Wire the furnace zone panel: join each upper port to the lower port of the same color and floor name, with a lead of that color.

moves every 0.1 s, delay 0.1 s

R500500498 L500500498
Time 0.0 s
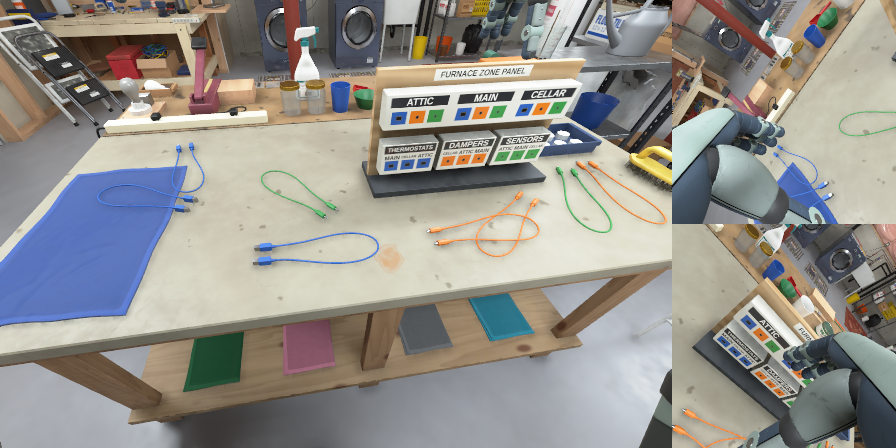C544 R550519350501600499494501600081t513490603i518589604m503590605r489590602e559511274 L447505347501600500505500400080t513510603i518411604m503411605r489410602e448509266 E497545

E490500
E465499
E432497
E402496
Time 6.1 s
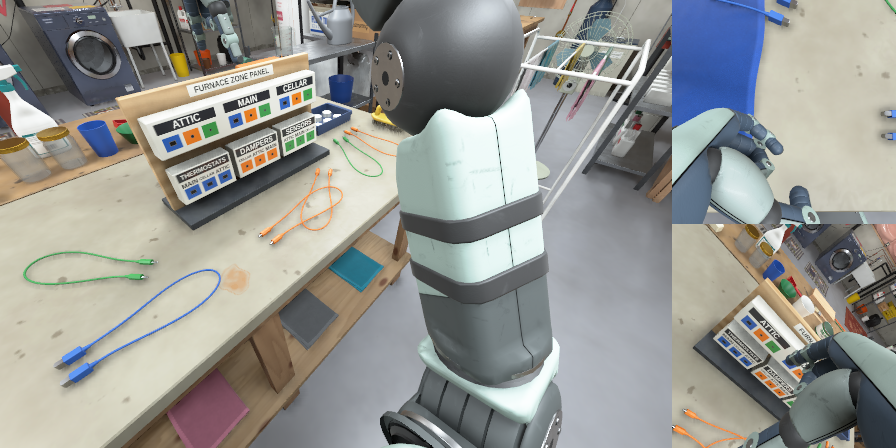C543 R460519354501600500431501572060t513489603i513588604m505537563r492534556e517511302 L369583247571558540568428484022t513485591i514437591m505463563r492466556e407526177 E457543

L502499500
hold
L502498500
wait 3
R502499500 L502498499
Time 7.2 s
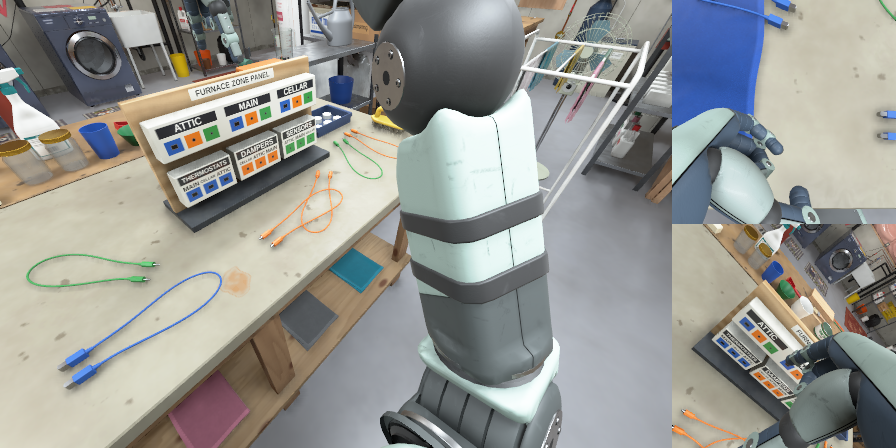C543 R460519354501600500431501572060t513489603i513588604m505537563r492534556e517512302 L369582247571558540568428484022t513485591i514437591m505463563r492466556e407527177 E457543

R502475500e500480503 L502474500e500478502
R502474500e500481503 L502473500e501477503
R502477500e499481502 L501477500e500479502
R502479500e499481501 L501480499e499480502
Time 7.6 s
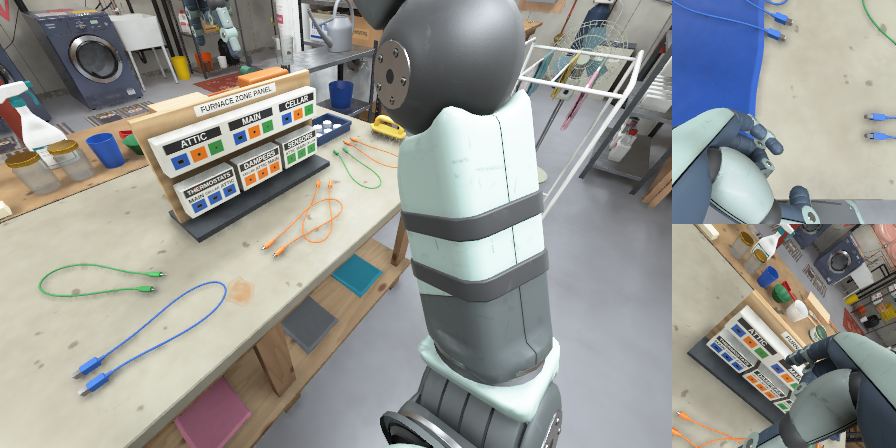C543 R460517354501600500431501572060t513489603i513588604m505537563r492534556e518513303 L369581247571558540568428484022t513485591i514437591m505463563r492466556e407527177 E457543

R501480500e499481501 L501479499e499480501
R501479499e499481501 L501478500e499480502
R502480499e499481501 L502480500e499481502
R502480500e499481501 L502480499e499481501
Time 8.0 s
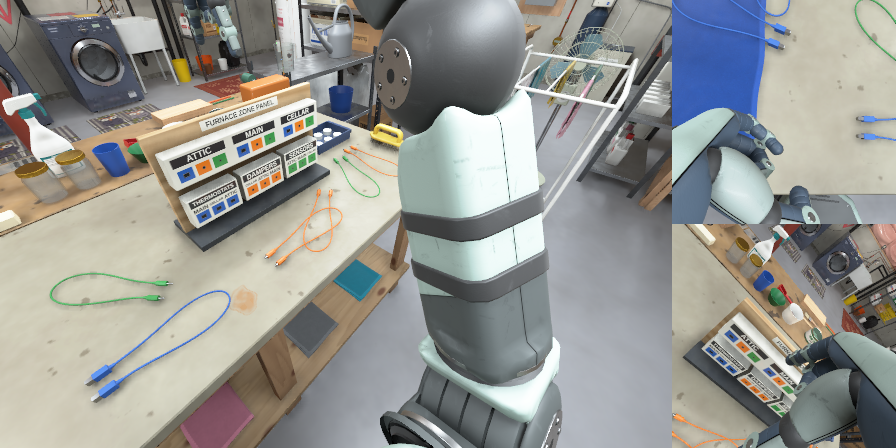C543 R460517354501600500431501572060t513489603i513588604m505537563r492534556e518512303 L369581247571558540568428484022t513485591i514437591m505463563r492466556e407527177 E457543

R502480500e499481502 L501479499e499480502
R502481499e498481501 L501480500e499480502
R502481499e499481501 L502481500e499481502
R502481499e499481501 L502480500e499481501
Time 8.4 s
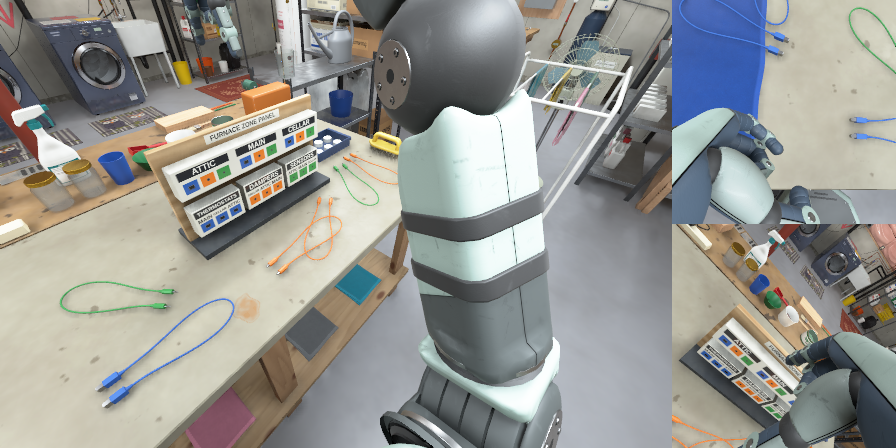C543 R460518354501600500431501572060t513489603i513588604m505537563r492534556e518512303 L369581247571558540568428484022t513485591i514437591m505463563r492466556e407527177 E457543

R502480500e499481502 L502479500e499480502
R502479500e499481502 L502478500e499479502
R502479500e499481501 L501479499e499480502
R502480499e499481501 L501479499e499481502
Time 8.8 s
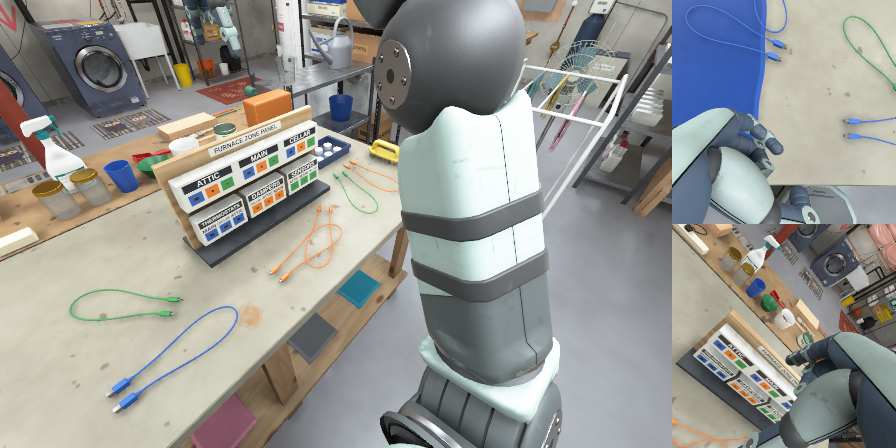C543 R460517354501600500431501572060t513489603i513588604m505537563r492534556e518513303 L369581247571558540568428484022t513485591i514437591m505463563r492466556e407527177 E457543

R502483499e498481501 L502482500e498482501
R502488499e497482500 L502487500e497484500
R502493500e497489500 L501493499e498491501
hold
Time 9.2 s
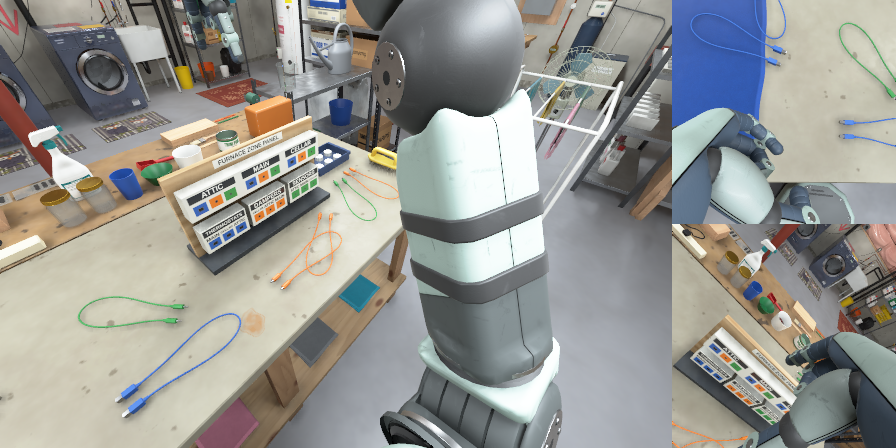C543 R460519354501600500431501572060t513489603i513588604m505537563r492534556e517512302 L369583247571558540568428484022t513485591i514437591m505463563r492466556e407527177 E457543

L502499500
R502500499
hold
hold
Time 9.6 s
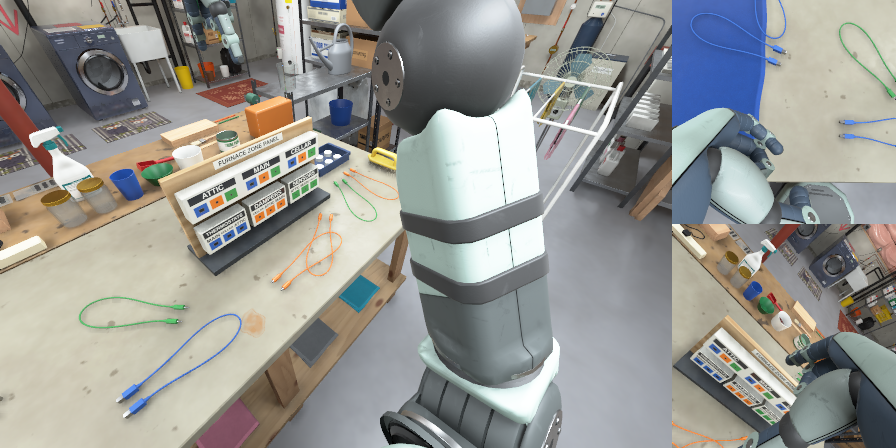C543 R460519354501600500431501572060t513489603i513588604m505537563r492534556e518511302 L369583247571558540568428484022t513485591i514437591m505463563r492466556e407526177 E457543

R503506500499499501500
R503514501497497501500t500502501i500498501e499498496
R503525503493495502500t500505501i500495501e498496491
R505535505491493503500t500508501i500492498e498497491
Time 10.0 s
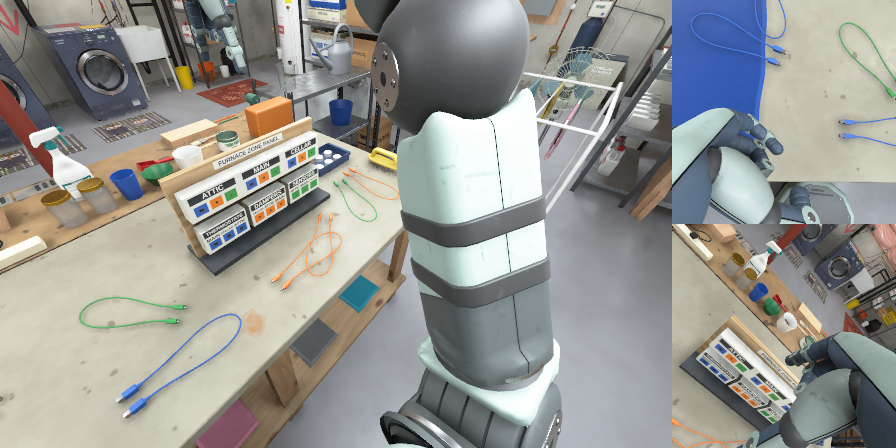C543 R461524354500600496429503570059t513490603i513586605m505537563r492534556e517511301 L369583247571558540568428484022t513485591i514437591m505463563r492466556e407526177 E457543

R506545506489491505500t500509497i500490493e498498494
R507551507488491506500t500510494i500490489e501500501
R507553508489492506500t500507494i500491489e502503509
R507554508489493506500i500491493
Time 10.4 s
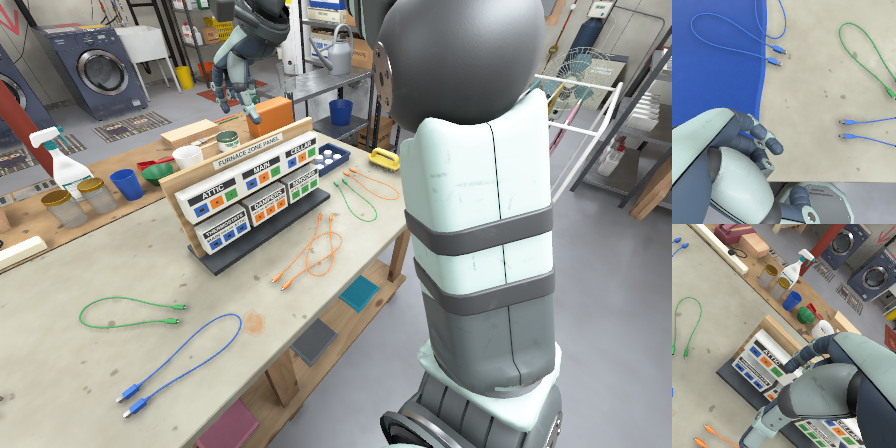C543 R462544357494598479420508559037t514505603i513572597m505537563r492534556e517509298 L369583247571558540568428484022t513485591i514437591m505463563r492466556e407526177 E457543

R507554507490494507500i500497496
R507553506491495507500t499496490i500498499
R507553506492496507500t499500489i500497500e503513524
R507554506493497507500t500505491
